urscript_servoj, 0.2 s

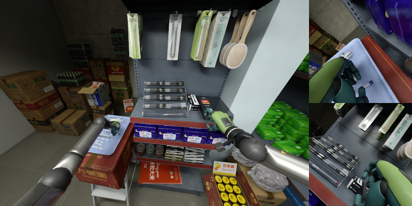R joints 56 72 -68 124 -10 -34 88, 583 -231 1098, 71 22 -67, 64 20 74, 24, tips 16 20 106, 17 74 108, 7 43 74, -9 40 66, -22 39 59. L joints 44 27 -25 54 39 -55 -5, 712 348 818, -1 0 -100, -99 11 1, 9, tips 17 -29 106, 18 -62 108, 6 -44 74, -10 -40 66, -21 -39 59. Camera 139 6 1473, 84 6 -53, 7 -100 0
servoj([0.9690, 1.2501, -1.1859, 2.1665, -0.1831, -0.5907, 1.5380]) # right
rq_move(192) # right
set_thumb([0.016, 0.020, 0.106]) # right
set_index([0.017, 0.074, 0.108]) # right
set_middle([0.007, 0.043, 0.074]) # right
set_ring([-0.009, 0.040, 0.066]) # right
set_little([-0.022, 0.039, 0.059]) # right
servoj([0.7618, 0.4675, -0.4315, 0.9426, 0.6812, -0.9521, -0.0938]) # left
rq_move(231) # left
set_thumb([0.017, -0.029, 0.106]) # left
set_index([0.018, -0.062, 0.108]) # left
set_middle([0.006, -0.044, 0.074]) # left
set_ring([-0.010, -0.040, 0.066]) # left
set_little([-0.021, -0.039, 0.059]) # left

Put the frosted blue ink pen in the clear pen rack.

rq_move(191) # right
set_thumb([0.017, 0.019, 0.106]) # right
set_index([0.016, 0.073, 0.108]) # right
set_little([-0.021, 0.039, 0.059]) # right
servoj([0.7648, 0.4620, -0.4313, 0.9173, 0.6890, -0.9357, -0.1142]) # left
rq_move(233) # left
set_thumb([0.017, -0.030, 0.106]) # left
set_index([0.017, -0.063, 0.108]) # left
set_middle([0.006, -0.043, 0.075]) # left
set_ring([-0.011, -0.040, 0.066]) # left
set_little([-0.021, -0.039, 0.060]) # left
